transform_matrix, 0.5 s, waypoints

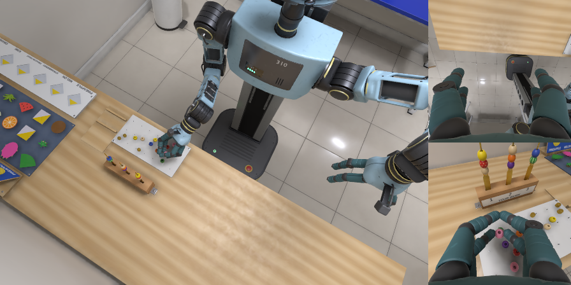R 466 -213 84, 74 -32 -59, -40 -92 0, 0, tips 19 -6 130, 19 7 130, -19 14 131, -19 -15 131. L 404 343 455, 0 0 -100, 0 -100 0, 112, tips 19 66 131, 19 -66 131, -19 -66 131, -19 66 131. Base. Camera 716 68 1078, -36 -12 -93, -47 88 6
right matrix: 0.541 -0.400 0.740 0.466 -0.235 -0.916 -0.324 -0.213 0.807 0.002 -0.590 0.084; gripper: 0.000; thumb: 0.019 -0.006 0.130; index: 0.019 0.007 0.130; middle: -0.019 0.014 0.131; ring: -0.019 -0.015 0.131
left matrix: 1.000 0.002 -0.001 0.404 0.002 -1.000 -0.003 0.343 -0.001 0.003 -1.000 0.455; gripper: 0.112; thumb: 0.019 0.066 0.131; index: 0.019 -0.066 0.131; middle: -0.019 -0.066 0.131; ring: -0.019 0.066 0.131
base: 0.000 0.000 0.000

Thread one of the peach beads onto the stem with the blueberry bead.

right matrix: 0.596 -0.211 0.775 0.512 -0.125 -0.978 -0.170 -0.312 0.793 0.004 -0.609 0.161; thumb: 0.019 -0.004 0.129; index: 0.019 0.004 0.129; middle: -0.019 0.008 0.129; ring: -0.019 -0.008 0.128
left matrix: 1.000 0.002 -0.002 0.404 0.002 -1.000 -0.002 0.342 -0.002 0.002 -1.000 0.455
